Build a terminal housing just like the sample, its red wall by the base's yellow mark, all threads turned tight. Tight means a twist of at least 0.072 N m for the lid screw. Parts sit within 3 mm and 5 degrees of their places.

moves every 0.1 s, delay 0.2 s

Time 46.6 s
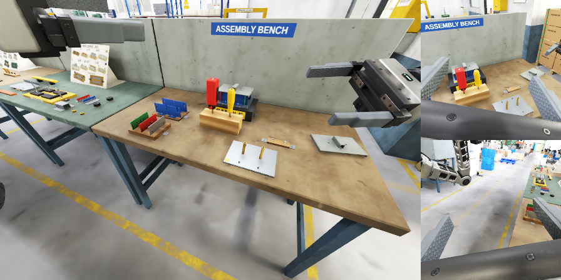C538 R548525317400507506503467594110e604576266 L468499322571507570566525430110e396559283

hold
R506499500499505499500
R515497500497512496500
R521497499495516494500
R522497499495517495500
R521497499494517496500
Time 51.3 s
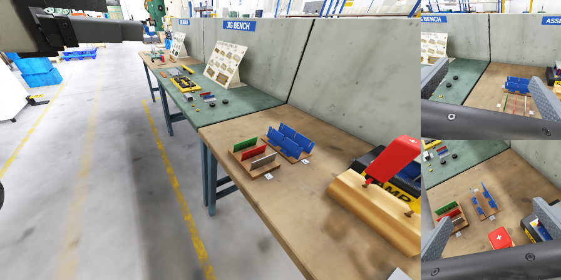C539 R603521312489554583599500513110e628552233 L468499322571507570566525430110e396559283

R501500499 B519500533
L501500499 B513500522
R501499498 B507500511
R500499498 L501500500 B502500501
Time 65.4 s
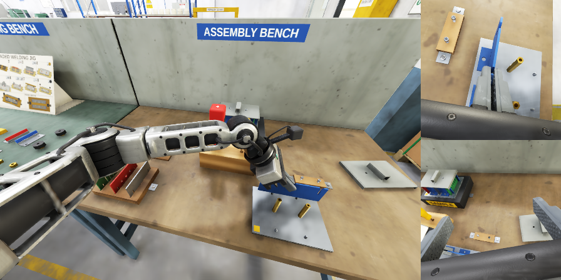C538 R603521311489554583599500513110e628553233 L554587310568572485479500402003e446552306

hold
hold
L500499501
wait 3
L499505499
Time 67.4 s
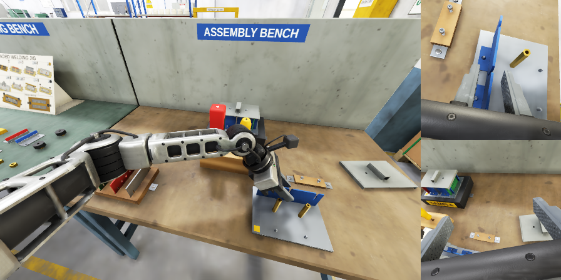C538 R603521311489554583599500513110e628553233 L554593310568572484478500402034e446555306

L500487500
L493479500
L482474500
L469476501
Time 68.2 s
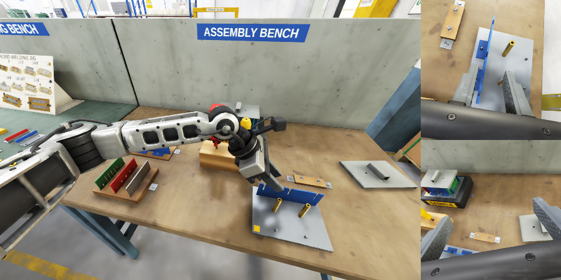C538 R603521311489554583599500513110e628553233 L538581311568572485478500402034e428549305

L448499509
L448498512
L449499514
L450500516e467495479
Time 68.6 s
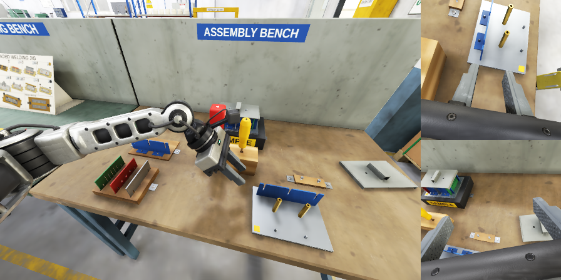C538 R603521311489554583599500513110e628553233 L515579314568572485478500402034e408549297

L451500518
L451500520
L452500522
L454501525
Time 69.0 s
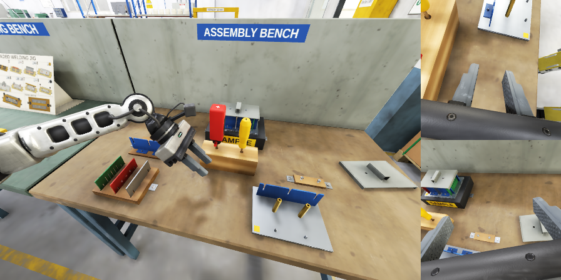C538 R603521311489554583599500513110e628553233 L493579321568572485478500402034e395548288

L455501527
L456502529
L457502530
L459503532
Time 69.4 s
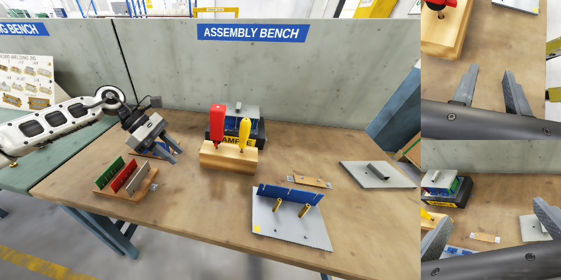C538 R603521311489554583599500513110e628553233 L472579333568572485478500402034e391547284

L460503534
L462503536
L463504537
L467505535
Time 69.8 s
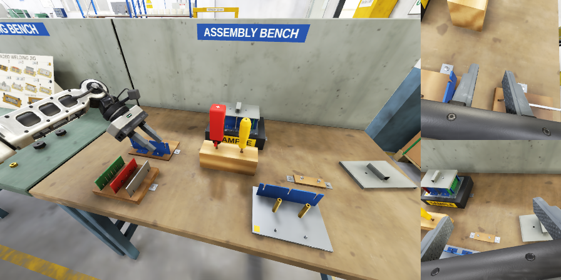C538 R603521311489554583599500513110e628553233 L453580347568572484478500402034e395546288

L474505529
L483503520
L493501510
hold
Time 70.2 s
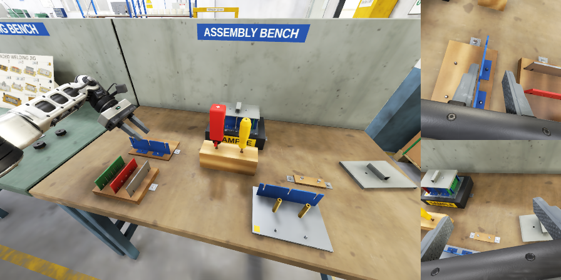C538 R603521311489554583599500513110e628553233 L440582361568571484478500402034e407543298

hold
hold
hold
hold
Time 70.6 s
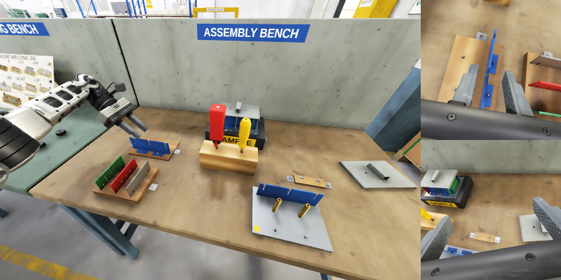C538 R603521311489554583599500513110e628553233 L439582362568572485478500402034e409542299

hold
L501501500
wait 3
L503513499
L506525498
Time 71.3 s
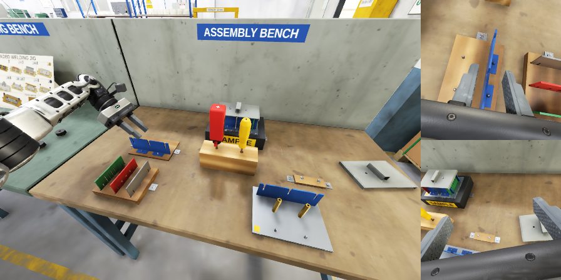C538 R603521311489554583599500513110e628553233 L439582362568572485478500402034e409542299

L507526499
L506520499
L503512499
L501504500
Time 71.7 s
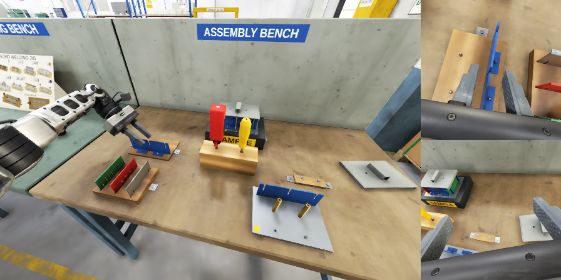C538 R603521311489554583599500513110e628553233 L442591362568572485478500402034e409547298

hold
hold
L500500500500500500466
hold
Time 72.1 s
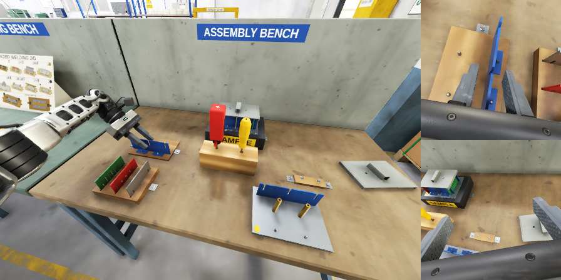C538 R603521311489554583599500513110e628553233 L442593361568572485478500402034e409548298

hold
hold
L500495500
L500487500
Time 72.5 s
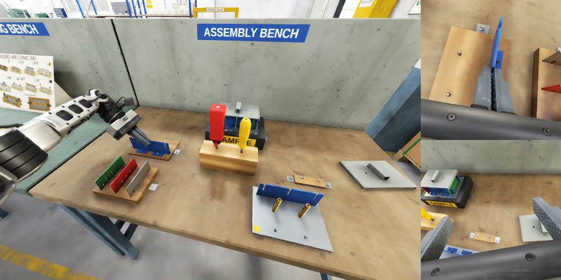C538 R603521311489554583599500513110e628553233 L442593361568572485478500402003e409548298

L500477500
L500470500
L500468500
L500470500
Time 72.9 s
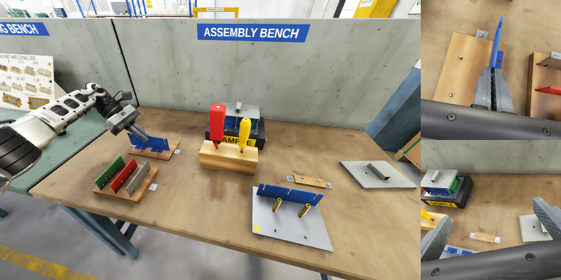C538 R603521311489554583599500513110e628553233 L442585361567572485478500402003e408544298

L500478500
L500490500
hold
hold
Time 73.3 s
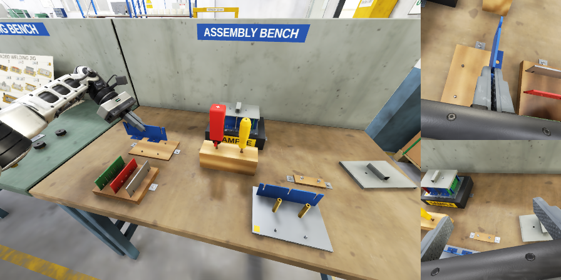C538 R603521311489554583599500513110e628553233 L442576361568572485478500402003e407541298

L499499500
hold
hold
B497500497
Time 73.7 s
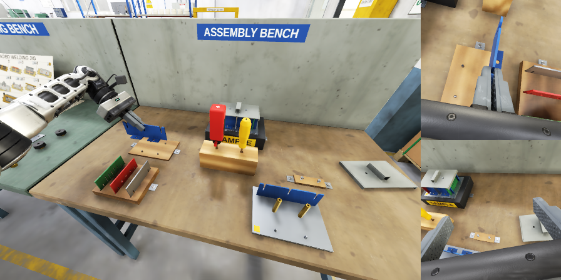C538 R603521311489554583599500513110e628553233 L442576361568572485478500402003e407541298

B487500487
B472501474
R501499496 L502497498 B459501461
B449502451
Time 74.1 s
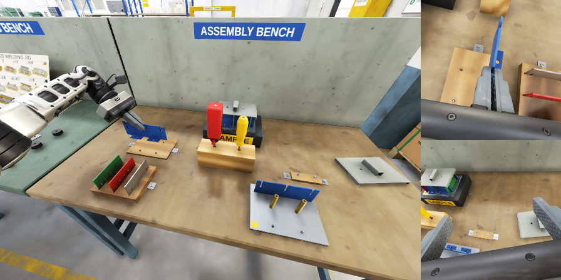C539 R603521311489555583599500513110e628553232 L442576361568572484478499402003e407540297

B443503445
R500499499 B441503443
R500499499 L500499499 B443503445
B449503451
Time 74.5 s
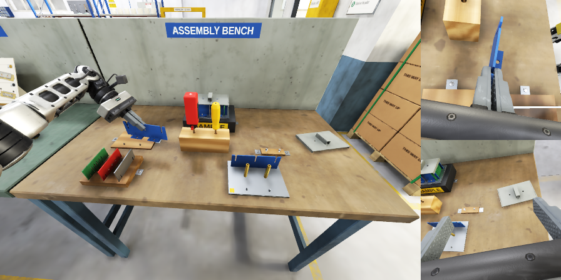C538 R604521311489554583599500513110e628553233 L442576362568572485478500402003e407541298

B458502460
L498501501 B471501471
R499501502 B485500484
L498501501
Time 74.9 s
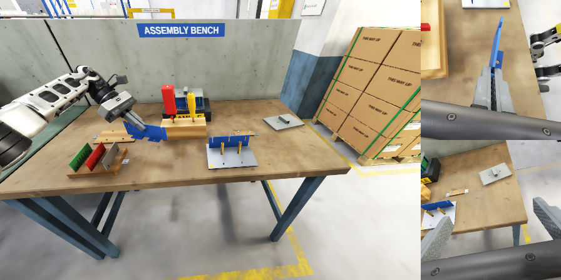C538 R604521311489554584599500513110e628553234 L443576362568572485478500402003e407541299

R499501503
hold
hold
hold
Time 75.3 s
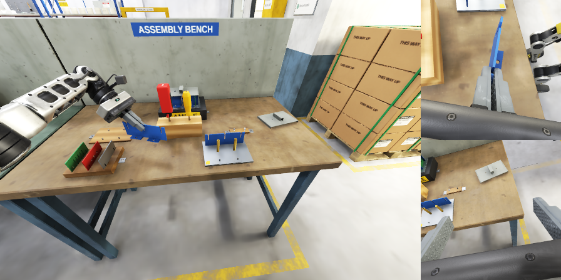C538 R603521312489554583599500513110e628553233 L442576361568572485478500402003e407541298

hold
hold
R500502500 L500502500
R500509500e500509500 L500508500e500509500
R500517500e500517500 L500517500e500518500
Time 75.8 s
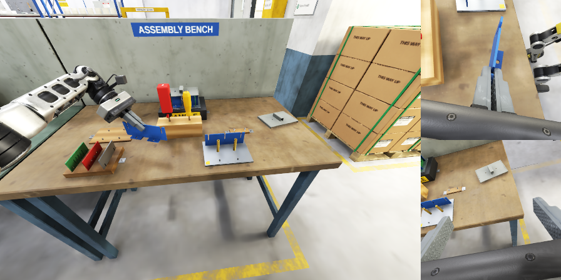C538 R603521312489554583599500513110e628553233 L442576361568572485478500402003e407541298

R500522500e500522500 L500521500e500521500
R500522500e500522500 L500520500e500520500
R500518500e501518500 L500517500e500519500
R500510500e501510500 L499510500e500513500
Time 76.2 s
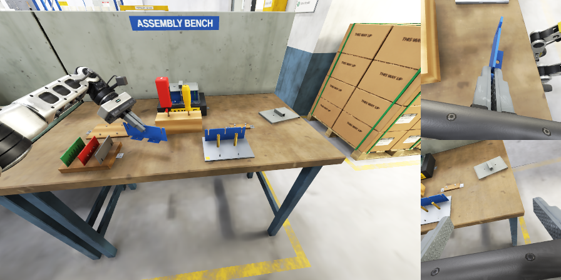C538 R603522312489554583599500513110e628554233 L442577361568572484478500402003e407541298

hold
hold
hold
hold
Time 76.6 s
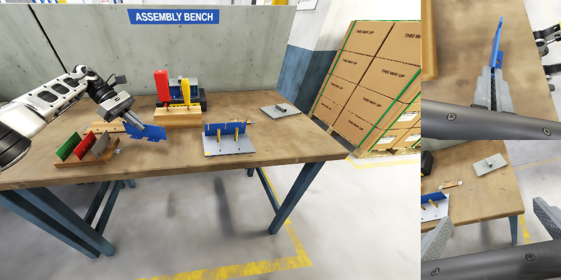C538 R603521312489554583599500513110e628553233 L442576361568572485478500402003e407541298

hold
L517492498500498500500
L534485496500496500500
L543481494500494500500
L546480494500494499500
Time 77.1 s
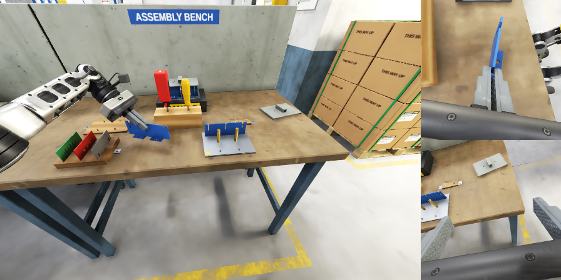C538 R603521312489554583599500513110e628553233 L452572360568572487482500402003e405541297

L547480494500494499500
L547481494500494499500
L547483494500494500500
L548485494500494500500
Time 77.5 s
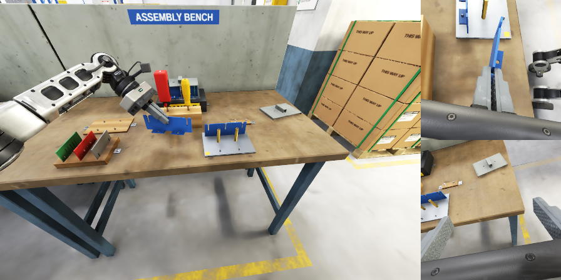C538 R603521312489554583599500513110e628553233 L470565358569572493491500400003e405541297

L549491494500493499500
L549498494500493499500
L548504494500494500500e517498509
L547509495500494500500e519499509
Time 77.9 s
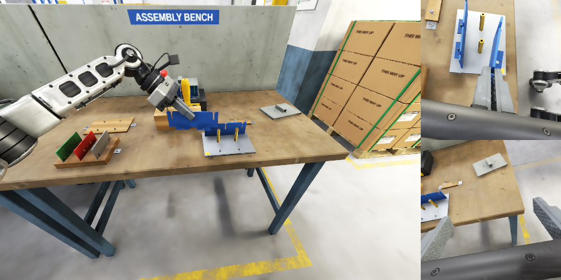C538 R603521312489554583599500513110e628553233 L495561355569572501502500400003e411540300

L542519495500494499500
L536528495500495499500
L529528497500496500500
L523523497500497500500
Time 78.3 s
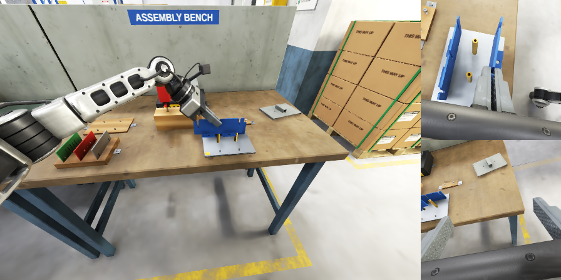C538 R603521312489554583599500513110e628553233 L511569353569572506509500400003e419542303

L513513498
hold
hold
hold
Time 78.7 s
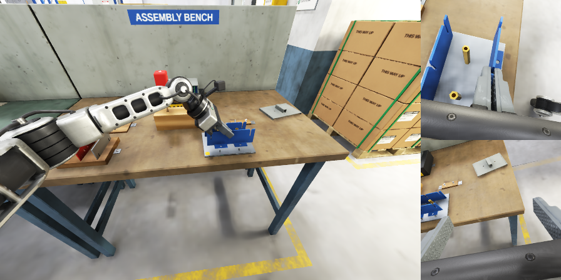C538 R603521312489554583599500513110e628553233 L517576353569572508512500401003e423545304

hold
hold
L499498501
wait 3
L500506500
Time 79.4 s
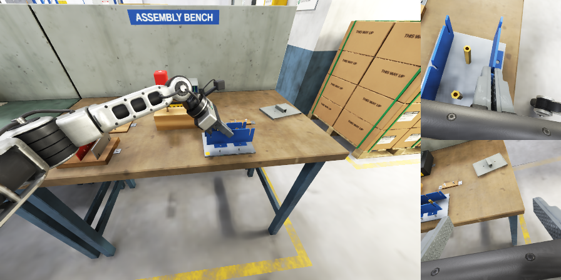C538 R603521312489554583599500513110e628553233 L517575353569572508512500401003e423545304

L499511500
L499512500
L500509500
L500507500
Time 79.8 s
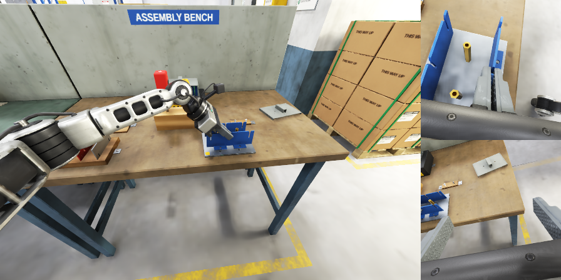C538 R603521312489554583599500513110e628553233 L517579353569572508512500401003e423547304

L500506500
hold
hold
hold
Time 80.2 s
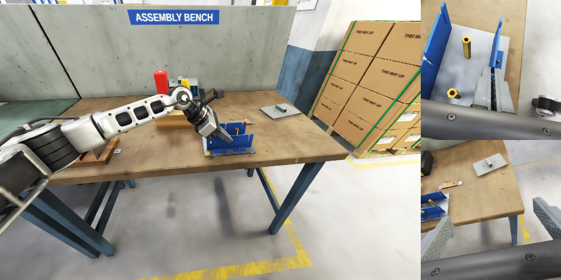C538 R603521312489554583599500513110e628553233 L517582353569572508512500401003e423548304

hold
L500501500
hold
L500501500500500501500
hold
hold
L500502500500500501526
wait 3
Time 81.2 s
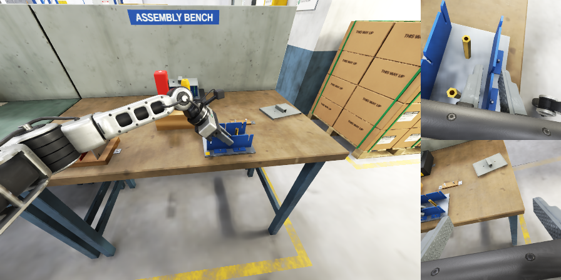C538 R603521312489554583599500513110e628553233 L517582353569572508512500401029e423548304

L500495500
L500486500
L494478500500497499500
L483474500500493499500
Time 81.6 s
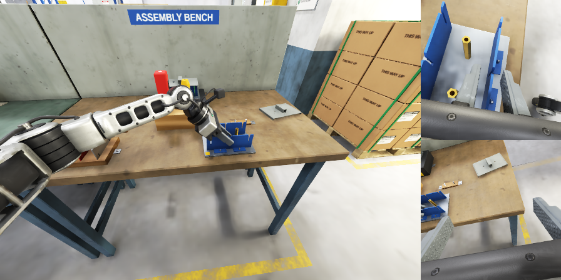C538 R603521312489554583599500513110e628553233 L517579353568572508512500401029e423547304

L470476500500489499500
L461482500501485498500
L455490499501483498500
L453495499500482498500
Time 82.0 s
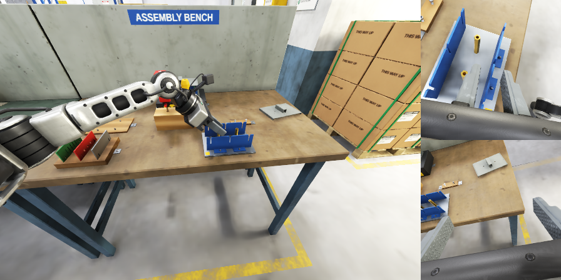C538 R603521312489554583599500513110e628553233 L503569353567571523532500405029e410542300

L453497499500482498500
L454498499501483498500
L453499499501483499500e468493470
L453499499501482499500
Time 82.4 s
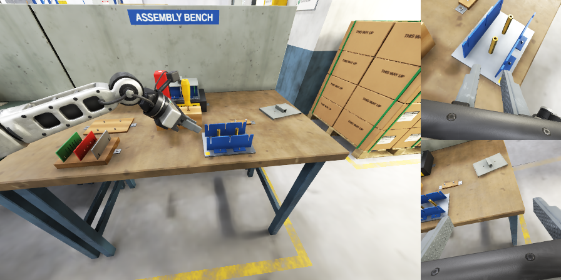C538 R603521312489554583599500513110e628553233 L484568352562568539553500415029e394541287

L453499499501482498500
L452500499501482499500
L452500499501482499500
L452500499501483499500
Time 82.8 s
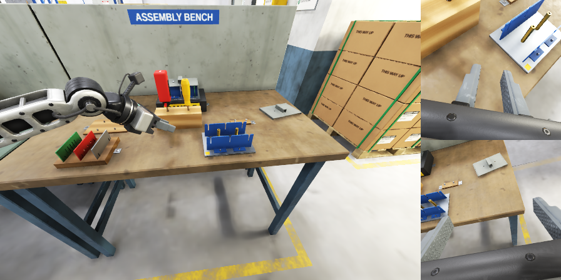C538 R603521312489554583599500513110e628553233 L463567352550566556575500433029e382538273

L451501499501483499500
L451501498502482499500
L452501498502482499500
L452502498502482500500
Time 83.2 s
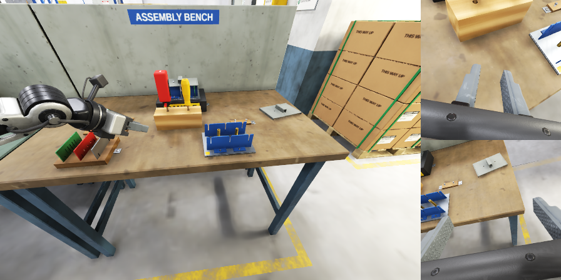C538 R603521312489554583599500513110e628553233 L441567351534564569590500456029e375537259

L451503498502482500500
L451503497502482500500
L450503497501482500500
L450503497501482500500
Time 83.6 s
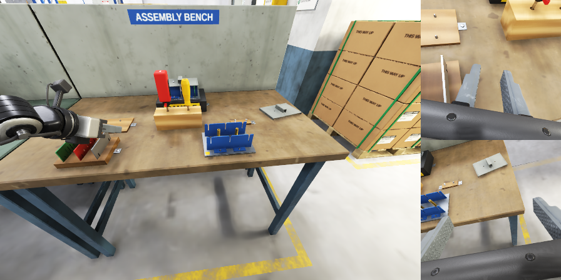C538 R603521312489554583599500513110e628553233 L417569349511562578599500486029e372534247

L454504497502483500500
L460504497502485500500
L472503498501490500500
L487501499
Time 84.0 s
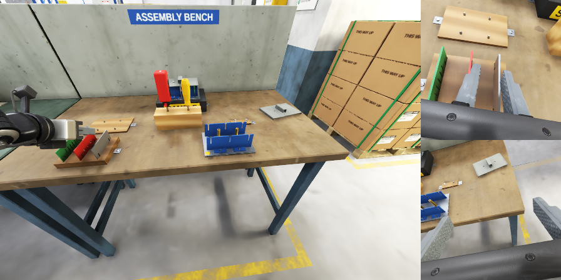C538 R603521312489554583599500513110e628553233 L399570348494560580600500508029e371531239

L497500500500499500500
hold
L501500500
L501507502
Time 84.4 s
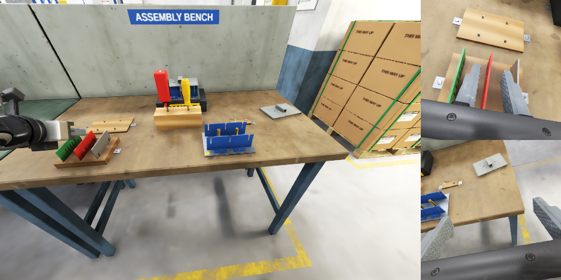C538 R603521312489554583599500513110e628553233 L396570348491560580599500512029e371531238

L500519505500499501500
L500526507
L500524507
L500516504
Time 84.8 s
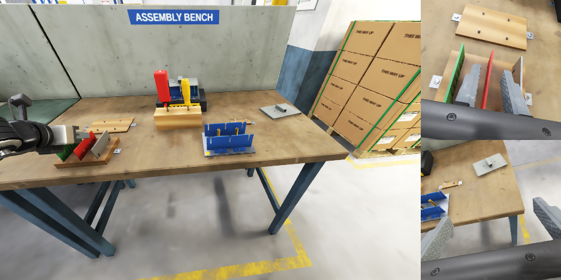C538 R603521312489554583599500513110e628553233 L396577349490559580599500512029e371533241

L500508501
hold
hold
hold
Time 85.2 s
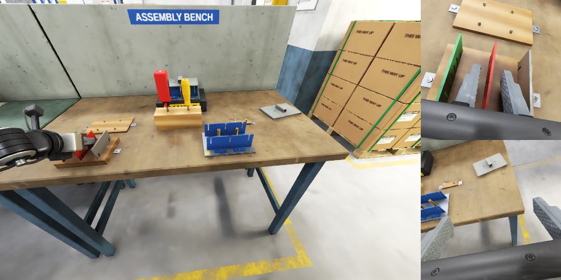C538 R603521312489554583599500513110e628553233 L396582351490559580599500512029e371534243

L500499500500500500471
hold
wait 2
L500497500
L500493500
